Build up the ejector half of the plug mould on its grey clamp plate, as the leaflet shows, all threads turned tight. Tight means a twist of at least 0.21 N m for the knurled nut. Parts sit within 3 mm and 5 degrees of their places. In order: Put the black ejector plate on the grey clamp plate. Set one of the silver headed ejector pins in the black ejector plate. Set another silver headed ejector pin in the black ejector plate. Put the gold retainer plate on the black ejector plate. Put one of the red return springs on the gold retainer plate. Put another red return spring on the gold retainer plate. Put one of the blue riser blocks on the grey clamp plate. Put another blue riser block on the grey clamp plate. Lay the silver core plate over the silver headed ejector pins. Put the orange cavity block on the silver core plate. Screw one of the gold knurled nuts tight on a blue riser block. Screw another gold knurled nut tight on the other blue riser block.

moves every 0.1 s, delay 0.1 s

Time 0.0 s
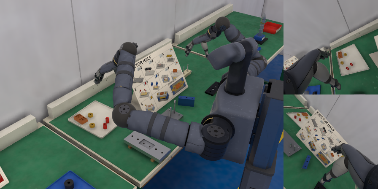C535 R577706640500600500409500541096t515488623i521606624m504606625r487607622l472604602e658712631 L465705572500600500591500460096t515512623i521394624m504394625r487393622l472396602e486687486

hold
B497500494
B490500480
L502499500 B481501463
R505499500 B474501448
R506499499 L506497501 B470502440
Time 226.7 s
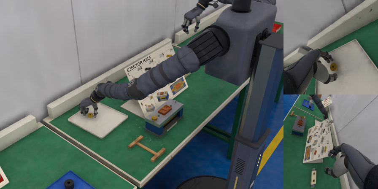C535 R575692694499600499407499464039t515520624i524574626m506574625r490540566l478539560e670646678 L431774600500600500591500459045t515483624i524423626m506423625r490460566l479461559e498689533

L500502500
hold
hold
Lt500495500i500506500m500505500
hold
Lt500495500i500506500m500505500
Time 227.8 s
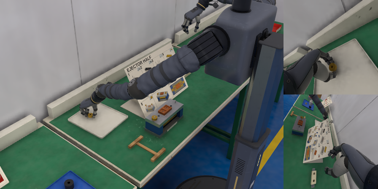C535 R575692694499600499407499464039t515520624i524574626m506574625r490540566l478539560e670646678 L431775600500600500591500459026t515475625i524434626m506433625r490460566l479461559e499689535

Lm500505500
Li499500499m500505500
Lt501495499i499505499m500501499
Lt501489498i499507498m500502498r500500498l500499499
Lt501487497i499508498m500503498r500500497l501500497
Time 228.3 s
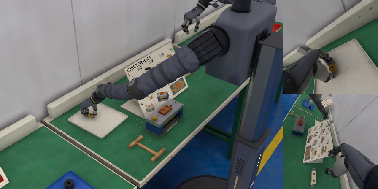C535 R575692694499600499407499464039t515520624i524574626m506574625r490540566l478539560e670646678 L431775600500600500591500459024t515476625i524436626m506437625r490460566l479461559e499689535

Lm500504498l501499497
Lr500500497
Lr500500497l501500498
Lt502488498l500500498
Li499508498m499504499r500500497l500500498
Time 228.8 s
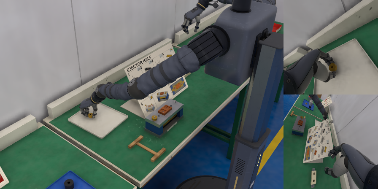C535 R575692694499600499407499464039t515520624i524574626m506574625r490540566l478539560e670646678 L431775600500600500591500459022t514475624i524437626m507438625r491460561l479460555e499689535

Lt502487497l500500498
L505498499r499499497l500499498
L515495496500502500500t503487497l500499498
L528490493500506500500i498509497m500504498e497503460
L541486490500509500500t502486497i498510497m500505498r500499498l500499499e497501451
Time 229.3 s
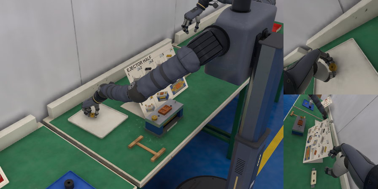C535 R574693695499600499407499464039t515520624i524574626m506574625r490540566l478539560e670646678 L436773599500600500590500457022t515474624i525436626m506438625r490459558l479459552e499690530

L549484488500511500500t502485496i498511497l500499499
L551483488500513499500r500499499
L552482489500515499500r500498499
L552483491500516499500
L552483492500516499500
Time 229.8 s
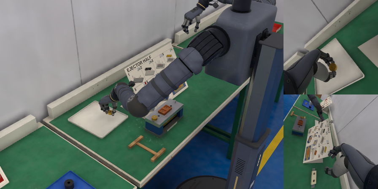C535 R575692694499600499407499464039t515520624i524574626m506574625r490540566l478539560e670646678 L462764593499600500578500437021t515474624i524436626m506439625r490457556l478458551e499689505

L553483494500517499500e499489476
L553482496500517499500e498489481
L552483498500518499500e499491486
L553483501500518499500e499494491
L552482504500518500500
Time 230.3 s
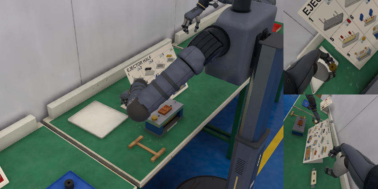C535 R575692694499600499407499464039t515520624i524574626m506574625r490540566l478539560e670646678 L491755591500600500554500416021t515474624i524436626m506439625r490457556l478458551e499685492

L552482507500517500500
L551482509500517499500
L551483511499517499500
L551483514499516500500
L550483515500515500500
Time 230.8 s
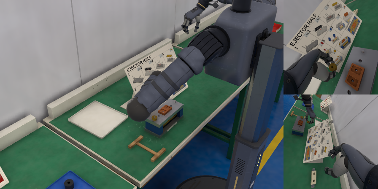C535 R575692694499600499407499464039t515520624i524574626m506574625r490540566l478539560e670646678 L519745595500600500525500403021t515474624i524436626m506439625r490457556l478458551e499686494

L550482515500514499500e501511527
L548490514500512499500e504512528
L542504512500510500500e509515525
L530515509500508500500i498512496m500503499
L515519504500505499500
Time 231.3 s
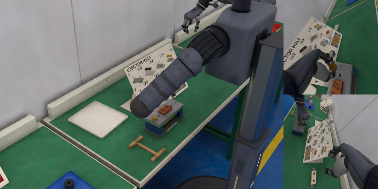C535 R575692694499600499407499464039t515520624i524574626m506574625r490540566l478539560e670646678 L544742603500600500502500400021t515474624i524436626m506439625r490457556l478458551e502693508

L504516500
L500508499
hold
hold
hold
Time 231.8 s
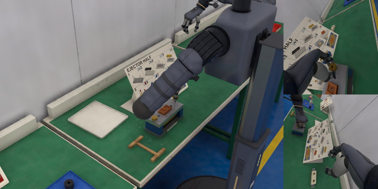C535 R575692694499600499407499464039t515520624i524574626m506574625r490540566l478539560e670646678 L546747603501600500499500400021t514474624i525437626m506438625r490457556l478458551e504696510

hold
hold
L499501501501500499500
L499503502
L499505502501500499500
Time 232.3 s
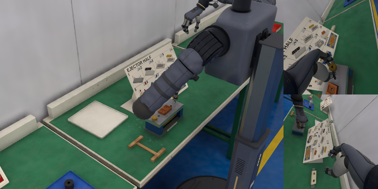C535 R575692694499600499407499464039t515520624i524574626m506574625r490540566l478539560e670646678 L546747604501600501499501400021t514474624i525437626m506438625r490457556l478458551e504695509

L499505501501500499500
L499505500
L500505500
L500505500
L500505500
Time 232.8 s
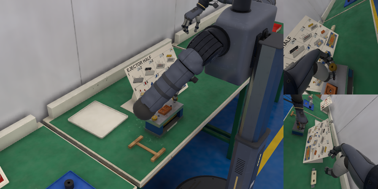C535 R575692694499600499407499464039t515520624i524574626m506574625r490540566l478539560e670646678 L546750604502600501499501400021t514474624i525437626m506438625r490457556l478458551e505696509

L500506500
L500505500
L500503500
hold
hold
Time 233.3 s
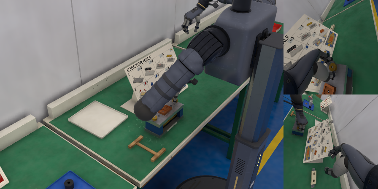C535 R575692694499600499407499464039t515520624i524574626m506574625r490540566l478539560e670646678 L546753604502600501499501400021t514474624i525437626m506439625r490457556l478458551e506697509

L501500500500522500500
L501500500501543500500
L500500499501545500500t505485496i497512496m501503499
L500500499501540500500e466455538
L500500499501536500500
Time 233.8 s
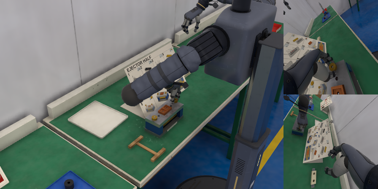C535 R574692695499600499407499464039t515520624i524574626m506574625r490540566l478539560e670646678 L546753605502600502447502415021t515474624i524436626m506438625r490457556l478458551e493684517

L499499499500524500500t502486497
hold
L499500498500502499500t499486497
hold
hold
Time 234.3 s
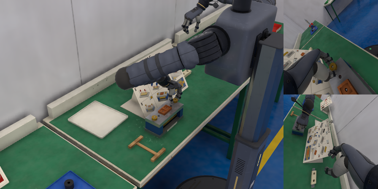C535 R575692694499600499407499464039t515520624i524574626m506574625r490540566l478539560e670646678 L546753605503600502425504434021t516473624i524435626m507438625r490457556l478458551e486673528

L505499501499500502500t500489497i498512496m500503499
L508498505498500503500t500496499i499505499m500501500
L500498514t501499500i500498500m500499500
L489498520t501499500i500495501m500497501
L482499508t500499499i500494500m500495500
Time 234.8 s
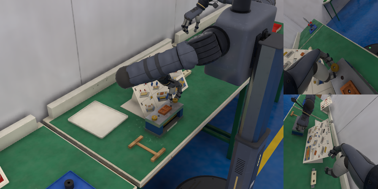C535 R574692694499600500407499464039t515520624i524574626m506574625r490540566l478539560e670646678 L546752608500600500425501434024t516477625i524436626m507438625r490457556l478458551e487673532

L482501490t500505500i500491500m500491500r500501502l500501501
L496501478t500503500i500494500r500504504l500501503
L512500474i500497500r500501505l500501503
L521500473t499499500i501502499r500501503l501501506
L523501475i501510499r500499504
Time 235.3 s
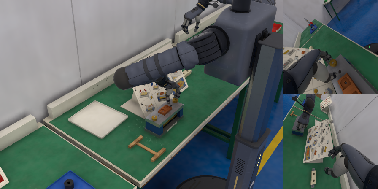C535 R574692695499600499407499464039t515520624i524574626m506574625r490540566l478539560e670646678 L544752602501600501425501434040t516479625i523421627m506425626r490459560l478460554e486671527

L524502489i500508499m501507499r500500504l501501504e505508501
L519500508i500502500m500507499l500500502
L503500520i500499500m500502500r500500502l500500501
L487500525l500500501
L480500526m500499500r500501501
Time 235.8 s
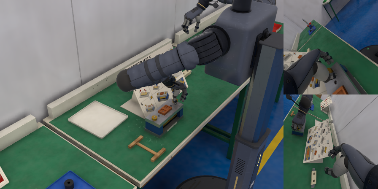C535 R575692694499600500407499464039t515520624i524574626m506574625r490540566l478539560e670646678 L551752603500600500425500434034t516478625i524429625m507430625r490459565l479460559e488675529

L478499523r500501501
L478500507t496494499
L481500489
L496500478t500499500
L513500475
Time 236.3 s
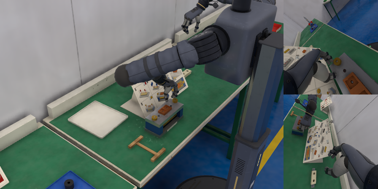C535 R575693695499600499407499464039t515520624i524574626m506574625r490540566l478539560e670646678 L540752607500600500425500434033t514477624i524429625m507429625r490460566l479461560e486671530

L523501473t501501500
L524501474i501509499
L523502488i500507499
L518500508i500502500m500506499
L504500521i500499500m500501500e502500522
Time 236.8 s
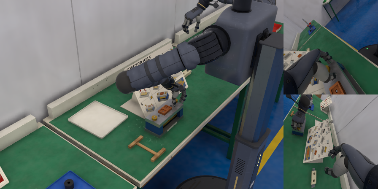C535 R575692694499600500407499464039t515520624i524574626m506574625r490540566l478539560e670646678 L551752598500600501425501434034t515478624i524430625m507428626r490460566l479461560e487674524

L488500525
L480500525
L478499523t496497500
L478500507t494493499
L480500489t498497500
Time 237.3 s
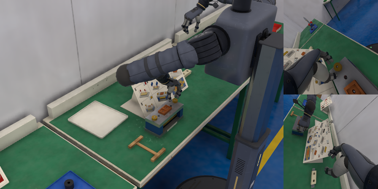C535 R575692694499600499407499464039t515520624i524574626m506574625r490540566l478539560e670646678 L544752610500600500425500434035t516479625i524429625m507429626r490460566l479461560e487672534

L496500479
L513500476t501501500
L522501473
L523501473i501508499
L523501488i500507499
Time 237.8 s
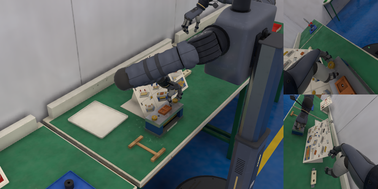C535 R575693695499600499407499464039t515520624i524574626m506574625r490540566l478539560e670646678 L546752600500600501425501434038t515478624i524427625m506422627r490460566l479461560e486672525

L519501508i500502500m500507498
L504500520i500499500m500501499
L487500525
L480500526i500499500
L478500523e497489516
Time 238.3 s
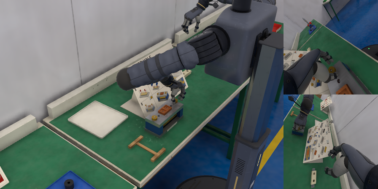C535 R575692694499600499407499464039t515520624i524574626m506574625r490540566l478539560e670646678 L549753606500600500425500434039t519483625i524429625m506429625r490460566l479461560e488674530

L478500507t495493499
L481500488t499497499
L496500478t500499500
L513500475
L522501473
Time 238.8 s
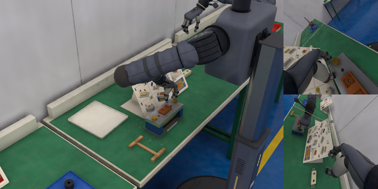C535 R574692695499600499407499464039t515520624i524574626m506574625r490540566l478539560e670646678 L541752605500600501425501433036t515477624i523423626m506429625r490460566l479461560e485670529

L524501474i501509499
L523501488i500507499m501506499
L519501507i500502500m500506499
L504500520i500499500m500501500
L487500526
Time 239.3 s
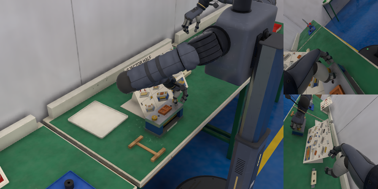C535 R575692694499600500407499464039t515520624i524574626m506574625r490540566l478539560e670646678 L552753600500600500425501434033t515477624i524430625m506429625r490460566l479461560e488675526

L480500526
L478500523
L478500507t495494499e495490502
L481500489t499498499
L496500479t500499500
